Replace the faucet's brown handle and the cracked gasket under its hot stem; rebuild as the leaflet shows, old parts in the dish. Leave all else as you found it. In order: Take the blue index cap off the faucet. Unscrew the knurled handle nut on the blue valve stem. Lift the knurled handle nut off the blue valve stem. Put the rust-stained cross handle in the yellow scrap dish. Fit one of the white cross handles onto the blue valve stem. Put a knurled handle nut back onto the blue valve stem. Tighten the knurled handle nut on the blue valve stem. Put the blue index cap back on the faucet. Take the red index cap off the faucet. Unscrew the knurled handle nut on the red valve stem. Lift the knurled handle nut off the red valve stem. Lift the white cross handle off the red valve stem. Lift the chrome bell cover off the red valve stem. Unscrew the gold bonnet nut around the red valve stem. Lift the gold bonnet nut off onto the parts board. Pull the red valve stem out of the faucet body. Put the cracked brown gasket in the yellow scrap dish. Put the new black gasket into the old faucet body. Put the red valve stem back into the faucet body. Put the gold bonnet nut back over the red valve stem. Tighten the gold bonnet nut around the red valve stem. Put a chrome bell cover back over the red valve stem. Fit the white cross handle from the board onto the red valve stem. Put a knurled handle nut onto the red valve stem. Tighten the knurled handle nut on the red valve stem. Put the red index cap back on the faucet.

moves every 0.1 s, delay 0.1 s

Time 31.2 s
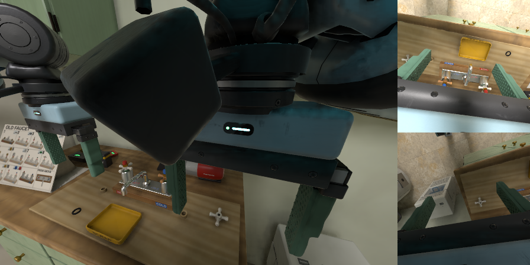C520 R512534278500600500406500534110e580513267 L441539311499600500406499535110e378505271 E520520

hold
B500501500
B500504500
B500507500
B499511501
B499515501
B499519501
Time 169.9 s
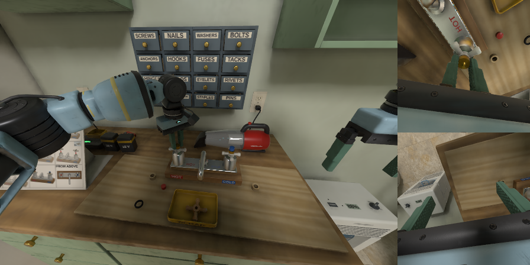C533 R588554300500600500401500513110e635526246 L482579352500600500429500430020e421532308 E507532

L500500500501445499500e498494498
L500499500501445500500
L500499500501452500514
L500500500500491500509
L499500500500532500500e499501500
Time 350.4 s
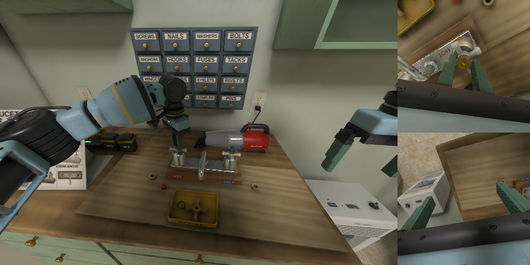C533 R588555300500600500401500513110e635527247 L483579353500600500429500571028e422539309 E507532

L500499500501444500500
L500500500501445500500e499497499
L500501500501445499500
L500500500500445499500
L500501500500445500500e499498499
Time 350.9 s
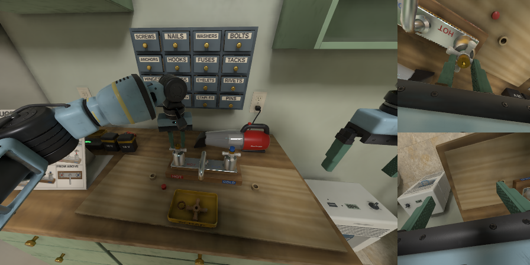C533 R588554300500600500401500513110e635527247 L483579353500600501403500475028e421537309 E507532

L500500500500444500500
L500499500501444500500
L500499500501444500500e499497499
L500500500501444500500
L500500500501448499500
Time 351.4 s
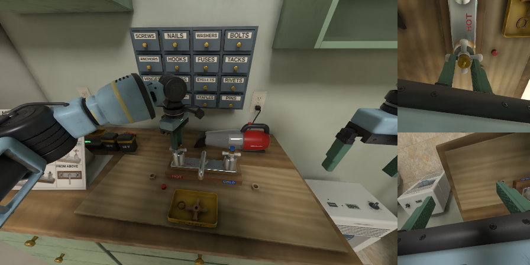C533 R588554300500600500401500513110e635526246 L482579353500600500473500404028e421536309 E507532

L500500500500468499500
L500500500500488500500
hold
hold
L500500500500524500472e500499500
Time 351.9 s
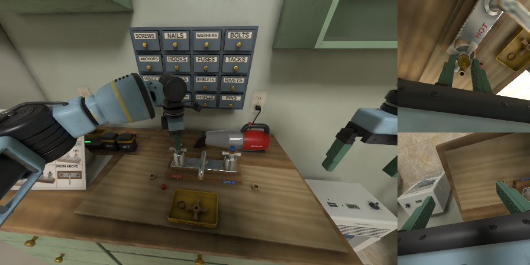C533 R588554300500600500401500513110e636526246 L483579353500600500523500403028e421536309 E507532

L500500500499547500500
L500500500499555500500e500500500
L500500500499555500500
L500500500500556500500
L500500500500556500500
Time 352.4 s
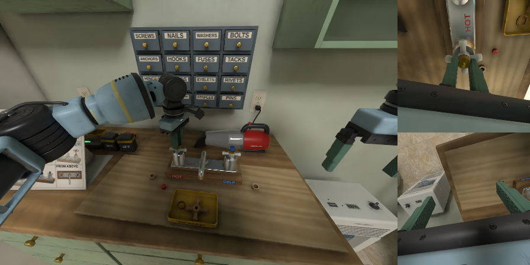C533 R588554300500600500401500513110e635526246 L483579353500600500450500414020e421536309 E507532

L500501500499556501500e501500500
L500501500499555501500
L500501500499555501500
L500501500499555501500
L500501500500556501500e500501500
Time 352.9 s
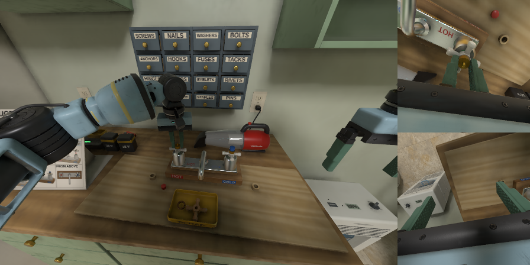C533 R588554300500600500401500513110e635526247 L483579353500600500401500489020e421538309 E507532

L500501500500556500500
L500501500499556500500
L500501500499556501500e501500500
L500501500500556501500
L500501500500555500500
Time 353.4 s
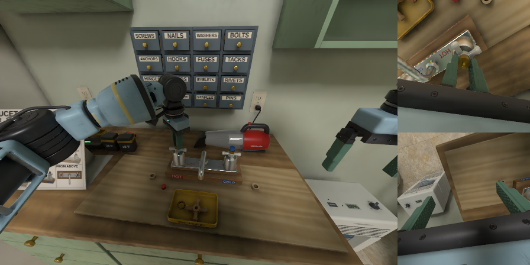C533 R588554300500600500401500513110e635526246 L483579353500600500450500586020e422538309 E507532

L500501500499555500500e500501500
L500501500499556501500
L500501500500556501500
L500501500500556500500e501501501
L500501500499556500500
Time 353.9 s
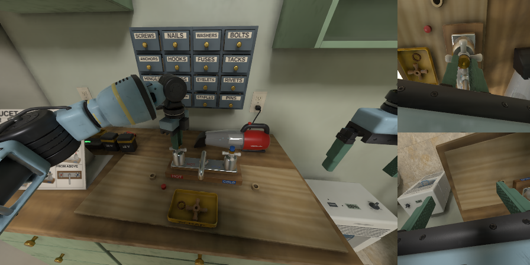C533 R588554300500600500401500513110e635526247 L483579353500600500549500587020e422539309 E507532

L500501500499555500500
L500501500499555501500e501500500
L500501500500548501514
L500501500500510500509
L500500500500468500500
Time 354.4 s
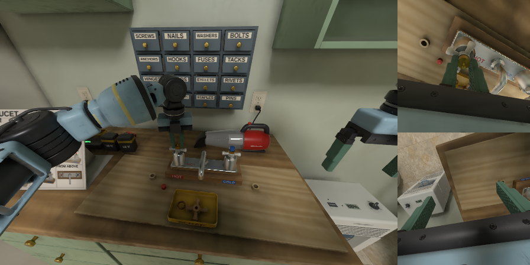C533 R588554300500600500401500513110e635527247 L483579353500600500600500506026e422540310 E507532

L499499500500448500500e499497499
L500500500500444500500
L500500500501444500500
L500501500501445500500e500498500
L500499500500444500500
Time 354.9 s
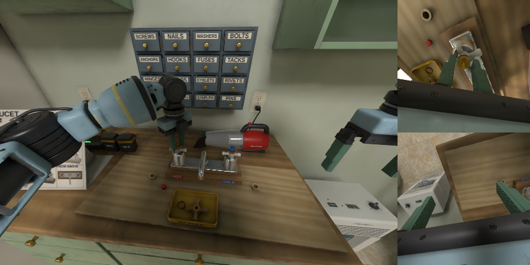C533 R588554300500600500401500513110e636527247 L483580353500600500563500578029e422540310 E507532

L500499500500444499500
L500500500501444500500e500498500
L500500500501444500500
L500500500500444499500
L500500500500445499500e500498500
